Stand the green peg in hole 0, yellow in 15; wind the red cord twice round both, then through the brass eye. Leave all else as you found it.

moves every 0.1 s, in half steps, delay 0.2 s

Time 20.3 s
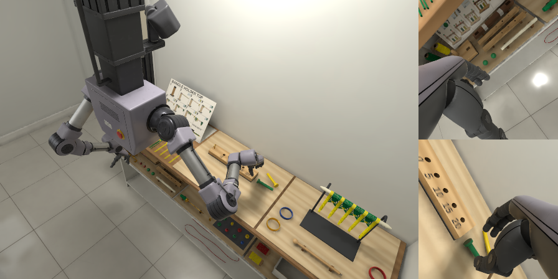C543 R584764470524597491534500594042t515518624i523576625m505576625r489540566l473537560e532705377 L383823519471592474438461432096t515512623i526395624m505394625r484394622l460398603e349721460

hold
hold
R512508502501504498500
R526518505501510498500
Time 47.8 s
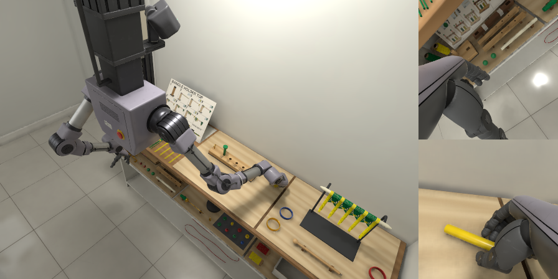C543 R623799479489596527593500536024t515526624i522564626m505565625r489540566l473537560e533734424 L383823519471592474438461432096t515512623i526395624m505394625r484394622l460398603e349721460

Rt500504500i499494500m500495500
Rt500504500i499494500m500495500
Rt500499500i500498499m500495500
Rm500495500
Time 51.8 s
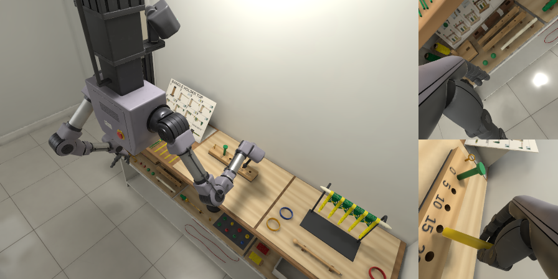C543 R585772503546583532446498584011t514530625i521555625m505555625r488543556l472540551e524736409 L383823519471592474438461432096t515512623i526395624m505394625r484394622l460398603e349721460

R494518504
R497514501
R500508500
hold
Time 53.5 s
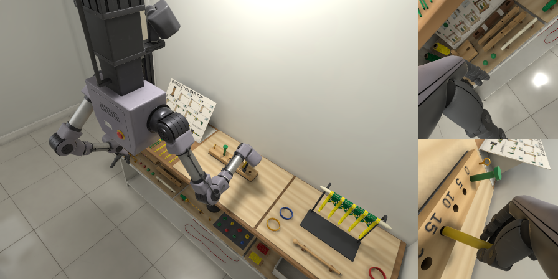C543 R584778506551576540440498580011t515530625i521555625m505555626r488543556l472540551e519739411 L383823519471592474438461432096t515512623i526395624m505394625r484394622l460398603e349721460

R478500484524500470500
R480502484524500470500
R478506484523500472500
R481508487520500475500
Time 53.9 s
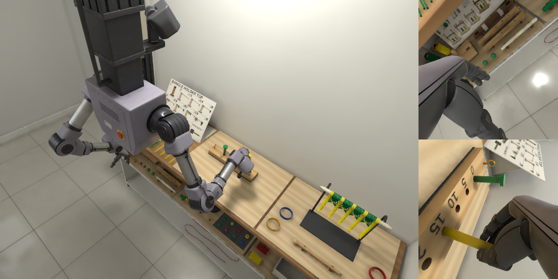C543 R580778503565557551439498579011t515530625i521555625m505555626r488543556l472540551e512739400 L383823519471592474438461432096t515512623i526395624m505394625r484394622l460398603e349721460

R485510488516500478500
R490512492509500486500
R494516494505500493500
R498516499
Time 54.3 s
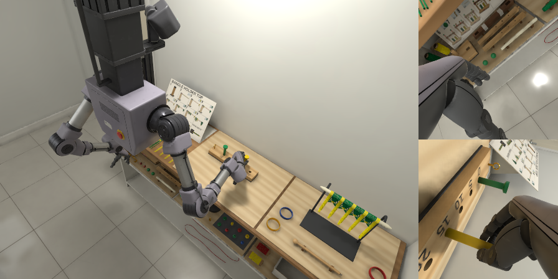C543 R577779501572541556439498579011t515530625i521555625m505555626r488543556l472540551e507738395 L383823519471592474438461432096t515512623i526395624m505394625r484394622l460398603e349721460

R500518500
R500514500
R500510500
hold
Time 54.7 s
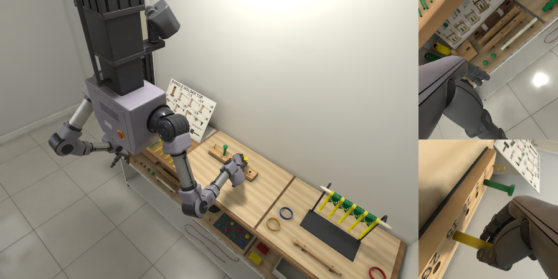C543 R577783501572540556439498579011t515530625i521555625m505555626r488543556l472540551e507738396 L383823519471592474438461432096t515512623i526395624m505394625r484394622l460398603e349721460

R500502500
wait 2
Rt501506499i500496499m500499500
Rt499500500i500499500m500499500
Rt500499500i500501500m500501500
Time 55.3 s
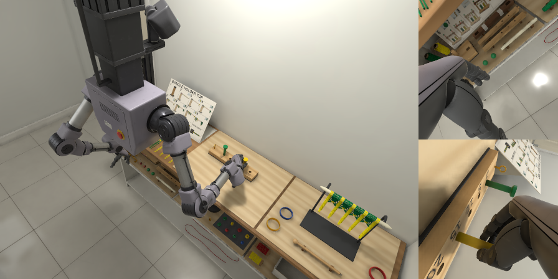C543 R577783501572540556439498579011t515530625i521555625m505555626r488543556l472540551e507738396 L383823519471592474438461432096t515512623i526395624m505394625r484394622l460398603e349721460

hold
Rt501500500i500501500m500502500
Rt500499500i500501500m500502500
Rt500495500i501505500m500505500
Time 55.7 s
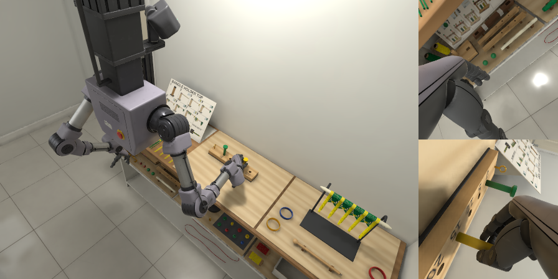C543 R577783501572540556439498579014t514528625i521557626m505557626r488543556l472540551e507738396 L383823519471592474438461432096t515512623i526395624m505394625r484394622l460398603e349721460

Rt500493499i501511499m500511499r500498504l500499504
Rt500495500r500499505
Rt500499500m500507500r500499505l500499504
Rt500502500r500499506l500499504
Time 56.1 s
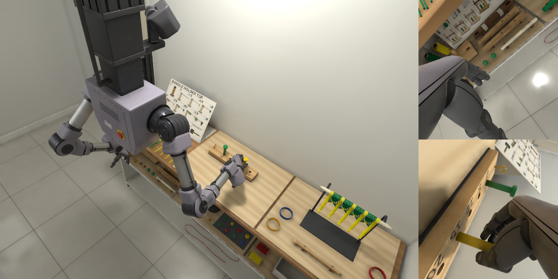C543 R577783501572540556439498579026t515523624i522564625m505564625r488542558l472539553e507738396 L383823519471592474438461432096t515512623i526395624m505394625r484394622l460398603e349721460

Rt500503500l500499504
Rr500499504
Rl500499502
hold
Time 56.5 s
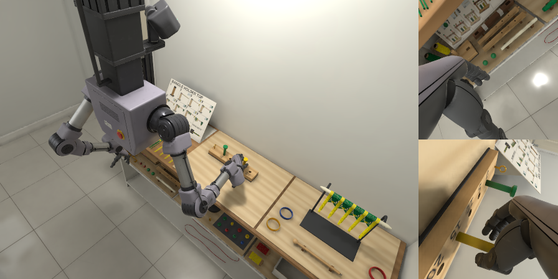C543 R577783501572540556439498579030t515523624i522568625m505568625r489541564l473538557e507738396 L383823519471592474438461432096t515512623i526395624m505394625r484394622l460398603e349721460

hold
R495498496t500499500i500502501m500502500
R488496491
R476492483t500497500i500504501m500504500
R465488474t500499500i500501500m500501500
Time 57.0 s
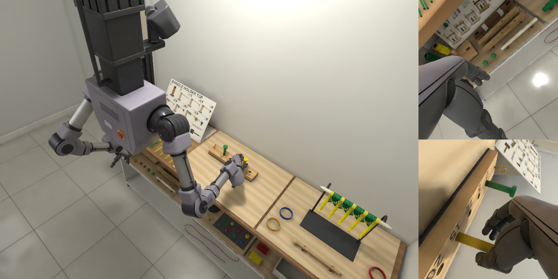C543 R576783500572540556439498579031t515524625i523570626m505570626r489540566l473537559e506738395 L383823519471592474438461432096t515512623i526395624m505394625r484394622l460398603e349721460

R455480465500500506500t500496500i500503500m500503500
R450476461500502513500t501500500i500500499m500500499
R452476461499506525500t500496500i500503500m500503500
R455482466499510538500i500503500m500503500
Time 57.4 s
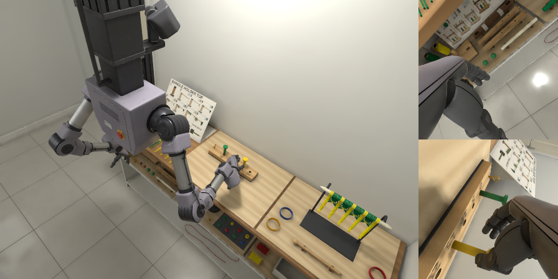C543 R567779493571543556440496580036t515521625i523572626m505573625r489540566l473537559e503732385 L383823519471592474438461432096t515512623i526395624m505394625r484394622l460398603e349721460

R458488470499512551500
R460494469496516558500t500498500
R464498470494520562500
R465500472494522562500
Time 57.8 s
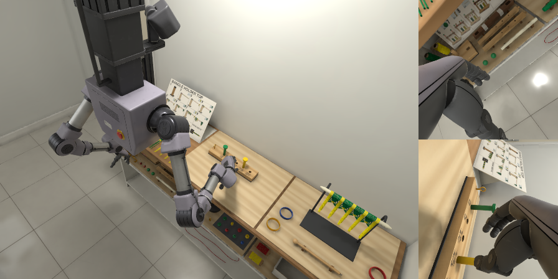C543 R558777486557566549451479585042t515518625i523575626m505575625r489540566l473537559e503725376 L383823519471592474438461432096t515512623i526395624m505394625r484394622l460398603e349721460

R463502474492526563500
R465500472491528560500
R465502472491532559500
R465502472490534558500
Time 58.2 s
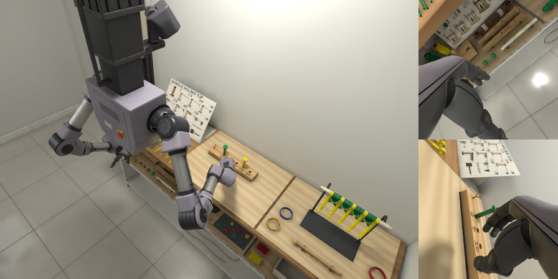C543 R550778480531587537478469592042t515518625i523575626m505575625r489540566l473537559e506719372 L383823519471592474438461432096t515512623i526395624m505394625r484394622l460398603e349721460

R465504472488536555500
R465502472489536553500
R466504471489540553500
R466504471488542551500
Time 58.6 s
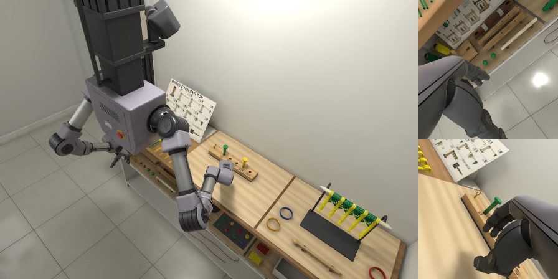C543 R541779474502597526514474596042t515518625i523575626m505575625r489540566l473537559e506714368 L383823519471592474438461432096t515512623i526395624m505394625r484394622l460398603e349721460

R465506472489544549500
R465506472487546546500
R466506471488548545500
R464506470487550542500
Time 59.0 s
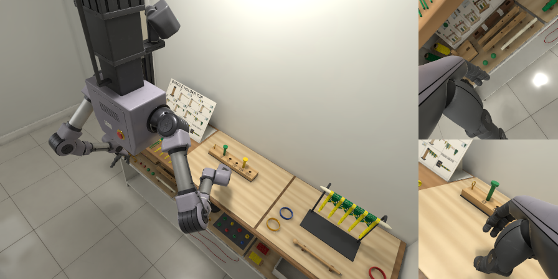C543 R533780468476595521549493587042t515518625i523575626m505575625r489540566l473537559e505710365 L383823519471592474438461432096t515512623i526395624m505394625r484394622l460398603e349721460

R464506470488552540500
R464506470489552536500
R464506470490554535500
R463506467488556534500
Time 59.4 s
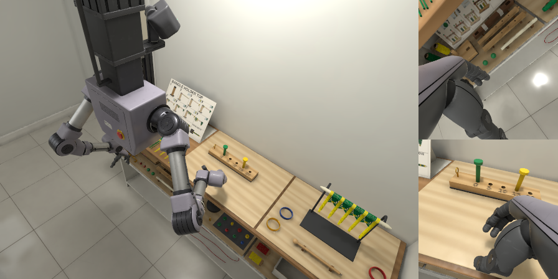C543 R525781462458587525575518564042t515518625i523575626m505575625r489540566l473537559e498708362 L383823519471592474438461432096t515512623i526395624m505394625r484394622l460398603e349721460

R462506469489556530500
R464506470490558528500
R462506469490560526500
R460506469489560524500
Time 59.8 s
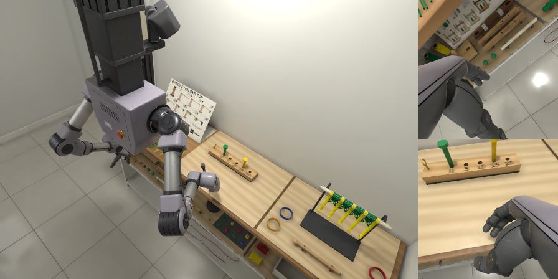C543 R518782456452579538588540528042t515518625i523575626m505575625r489540566l473537559e484708360 L383823519471592474438461432096t515512623i526395624m505394625r484394622l460398603e349721460

R460514469493556519500
R462526471497552514500
R465550468502540505500
R469568469507526498500
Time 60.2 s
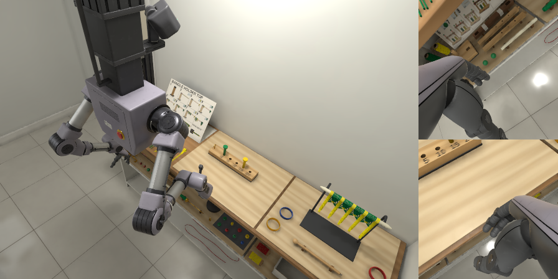C543 R510785450460575553584553489042t515518625i523575626m505575625r489540566l473537559e460710364 L383823519471592474438461432096t515512623i526395624m505394625r484394622l460398603e349721460

R470584470511514493500
R477584475512506490500
R485566482510500491500
R491544488506500494500
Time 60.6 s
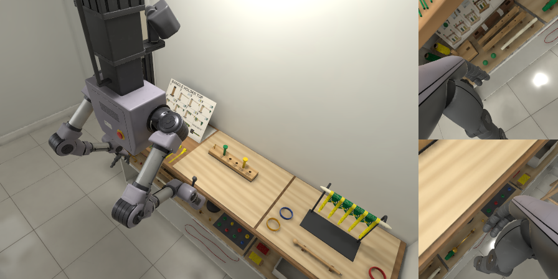C543 R504800444470572562584551482042t515518625i523575626m505575625r489540566l473537559e446711371 L383823519471592474438461432096t515512623i526395624m505394625r484394622l460398603e349721460

R496520494503500497500
hold
R500500500
hold
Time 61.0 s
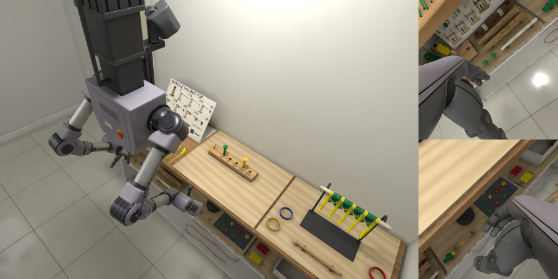C543 R503806443472571565586549484042t515518625i523575626m505575625r489540566l473537559e445712373 L383823519471592474438461432096t515512623i526395624m505394625r484394622l460398603e349721460

Ri500501500
Rt500497501i500505501m500496498
Rt500488501i501514502m500483488
Rt500478500i502521501m500470468
Rt500474498i502521499m500474458
Ri502516497m500485466
hold
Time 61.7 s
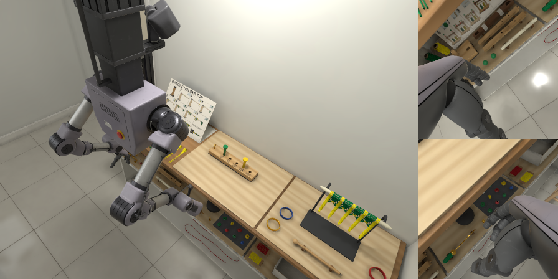C543 R503806443472571565586549484054t515503626i525593628m505551604r489540566l473537559e445712373 L383823519471592474438461432096t515512623i526395624m505394625r484394622l460398603e349721460

Rt501497499m500498493
Rm500500495
hold
R500504500 L500504500
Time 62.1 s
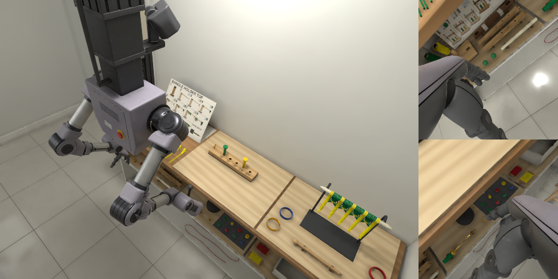C543 R503806443472571565586549484070t515489623i526605625m505543578r489540566l473537559e445712373 L383823519471592474438461432096t515512623i526395624m505394625r484394622l460398603e349721460

R500514500e500512500 L500512500e500512500
R500524500e500524500 L500524500e500524500
R500532500e499534497 L500532500e498534499
R500538500e499538497 L500538500e500540500
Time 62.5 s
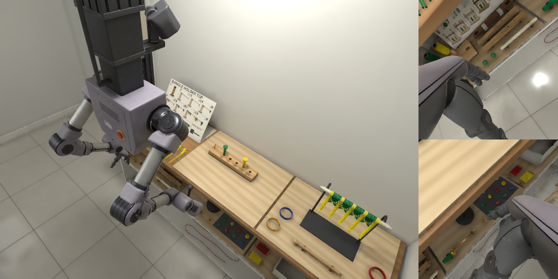C543 R503808443472571564586549484071t515488623i526605625m505543575r489540566l473537559e445715373 L383825519471592474438461432096t515512623i526395624m505394625r484394622l460398603e349724460

R500548500e499546502 L500548500e502546501
R500556500e501550504 L500556500e505550504
R500550500e501546503 L500550500e504546501
R500544500e500542500 L502544501e500544500
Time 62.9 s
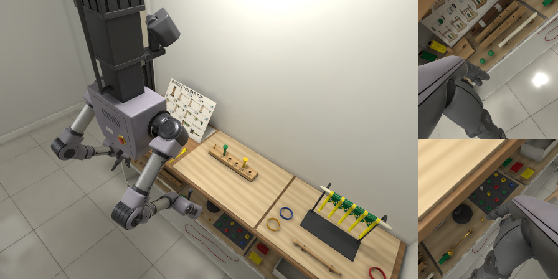C543 R503817443472571564586549484071t515488623i526605625m505543575r489540566l473537559e445724373 L383834519471592474438461432096t515512623i526395624m505394625r484394622l460398603e350733460

R500540500e498542499 L500542500e500542500
R500544500e500542500 L500544500e500544500
R500540500e498540499 L500540500e498540499
R500542500e500542500 L500542500e500542500
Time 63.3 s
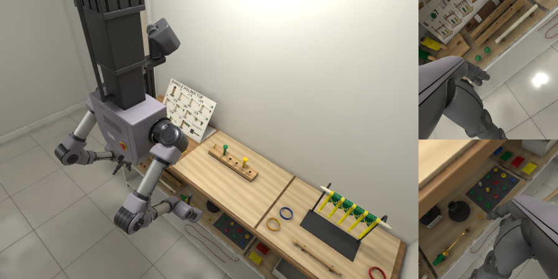C543 R503826443472571565586549484071t515488623i526605625m505543575r489540566l473537559e445733373 L383844519471592474438461432096t515512623i526395624m505394625r484394622l460398603e350742460

R501540498e498540499 L500540500e500542500
R500540500e498540499 L500540500e498540499
R500544500e500542500 L500542500e500542500
R500544500e500542500 L500544500e500542500
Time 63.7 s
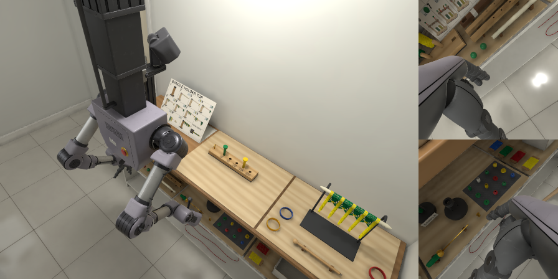C543 R503835443472571564586549484071t515488623i526605625m505543575r489540566l473537559e445742373 L383852519471592474438461432096t515512623i526395624m505394625r484394622l460398603e350750460

R500540500e498540499 L500540500e500542500
R500540500e498542499 L500542500e500542500
R500542500e498542499 L500542500e498544499
R500544500e500542500 L500542500e500544500
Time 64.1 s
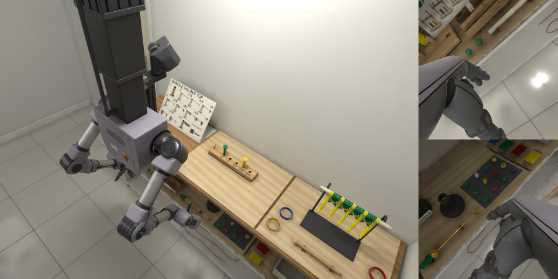C543 R503844443472571565586549484071t515488623i526605625m505543575r489540566l473537559e445751373 L383861519471592474438461432096t515512623i526395624m505394625r484394622l460398603e350759460

R500544500e500544500 L500544500e500544500
R500544500e500544500 L500544500e500544500
R500544500e498544499 L500544500e500544500
R500542500e500542500 L500542500e500542500
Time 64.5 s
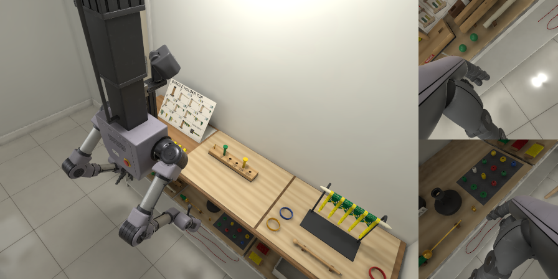C543 R503853443472571565586549484071t515488623i526605625m505543575r489540566l473537559e445760373 L383870519471592474438461432096t515512623i526395624m505394625r484394622l460398603e350768460

R500542500e498542499 L500542500e500542500
R500542500e500542500 L500542500e500542500
R500542500e500540500 L500540500e500542500
R500540500e498540499 L500540500e500542500
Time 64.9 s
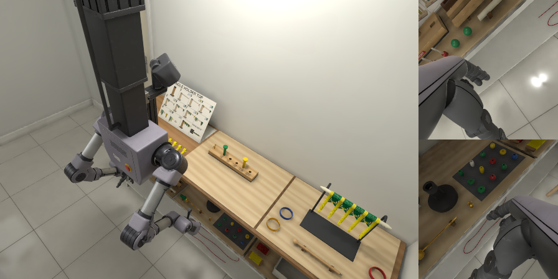C543 R503862443472571565586549484071t515488623i526605625m505543575r489540566l473537559e445768373 L383879519471592474438461432096t515512623i526395624m505394625r484394622l460398603e350777460

R500538500e499540497 L500538500e498542499
R500532500e498536495 L500532500e495538496
R500524500e499526496 L500524500e496528499
R500514500e499514497 L500514500e498516499
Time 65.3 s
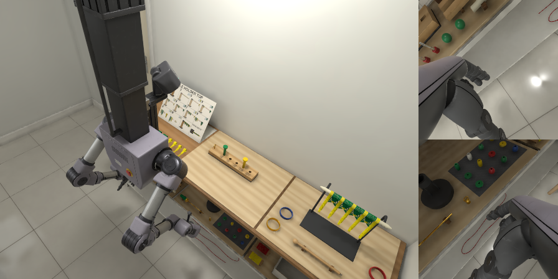C543 R503870443472571565586549484071t515488623i526605625m505543575r489540566l473537559e445777373 L383887519471592474438461432096t515512623i526395624m505394625r484394622l460398603e349785460

hold
R500502500
hold
hold
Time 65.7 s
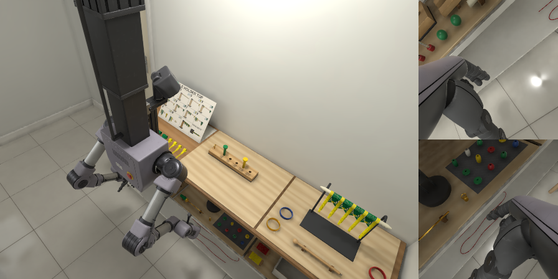C543 R503872443472571565586549484071t515488623i526605625m505543575r489540566l473537559e445779373 L383889519471592474438461432096t515512623i526395624m505394625r484394622l460398603e349787460

R500502500 L500502500
R500508500e500508500 L500508500e500508500
R500516500e500516500 L500516500e500516500
R500526500e500526500 L500526500e500526500
R500534500e500534500 L500534500e500534500
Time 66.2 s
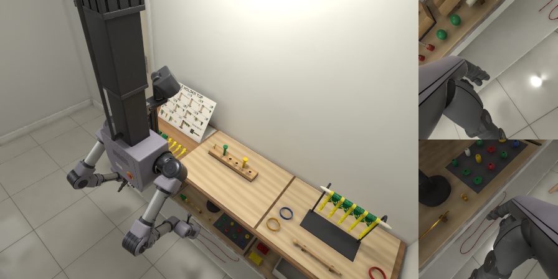C543 R503873443472571564586549484071t515488623i526605625m505543575r489540566l473537559e445780373 L383890519471592474438461432096t515512623i526395624m505394625r484394622l460398603e349789460

R500542500e500542500 L500542500e500542500
R500552500e499550502 L500552500e502548501
R500556500e501552504 L500556500e504550501
R502552501e501548504 L502550501e504548501
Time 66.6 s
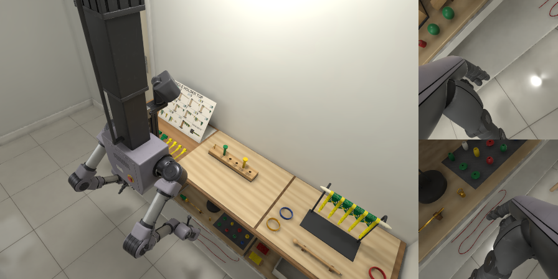C543 R503881443472571564586549484071t515488623i526605625m505543575r489540566l473537559e445789373 L383898519471592474438461432096t515512623i526395624m505394625r484394622l460398603e349797460

R500546500e499544502 L502546501e502544501
R500538500e498540499 L500540500e500540500
R498542499e498542499 L498542499e500542500
R500544500e500544500 L498544499e500544500
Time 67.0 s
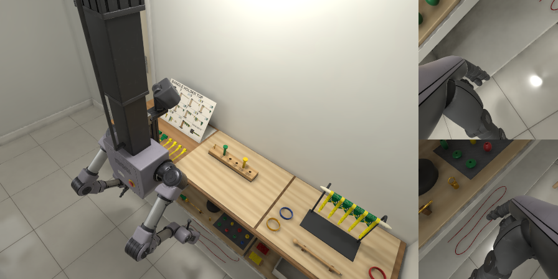C543 R503891443472571565586549484071t515488623i526605625m505543575r489540566l473537559e445798373 L383908519471592474438461432096t515512623i526395624m505394625r484394622l460398603e350806460

R500544500e500542500 L500542500e500544500
R500540500e501542498 L502542501e500542500
R500542500e500542500 L500544500e500544500
R500542500e500542500 L500542500e500542500
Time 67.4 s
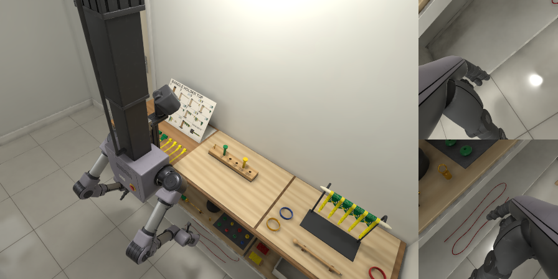C543 R503900443472571565586549484071t515488623i526605625m505543575r489540566l473537559e445807373 L383917519471592474438461432096t515512623i526395624m505394625r484394622l460398603e350815460

R500542500e500542500 L500540500e500542500
R500544500e500542500 L500542500e500542500
R500544500e500542500 L500544500e500542500
R500542500e500542500 L500542500e500542500
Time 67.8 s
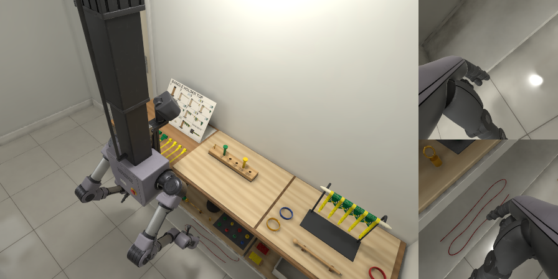C543 R503909443472571565586549484071t515488623i526605625m505543575r489540566l473537559e445816373 L383926519471592474438461432096t515512623i526395624m505394625r484394622l460398603e350824460

R500542500e500542500 L500542500e500542500
R500540500e499540497 L500540500e498540499
R500540500e499540497 L500540500e498542499
R500544500e500544500 L500544500e500544500
